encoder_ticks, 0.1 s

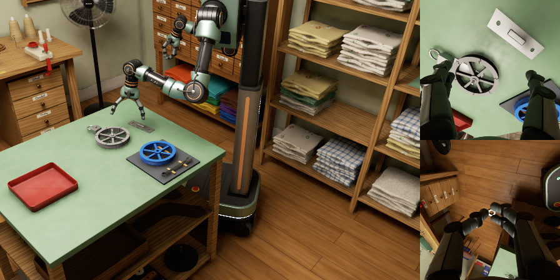R joints -7 11 125 9 -95 -156, 441 -271 138, 37 -1 -93, -88 30 -36, 2, tips 0 -11 145, 12 9 147, -12 8 146. L joints -4 31 112 24 -98 19, 423 381 102, 14 11 -98, -98 -16 -15, 126, tips 0 74 145, 12 -74 147, -12 -73 147. Torso joints 786. Base. Camera -304 1920 1087, 17 -81 -56, -97 -23 4
1963,2175,3469,2154,968,269,2,0,-11,145,12,9,147,-12,8,146,2001,2398,3321,2322,934,2268,126,0,74,145,12,-74,147,-12,-73,147,786,0,0,2048

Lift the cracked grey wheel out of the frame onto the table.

1963,2175,3469,2154,968,269,0,0,-6,143,12,6,146,-12,3,144,1998,2410,3310,2318,967,2528,126,0,74,145,12,-73,147,-12,-74,147,786,0,0,2048
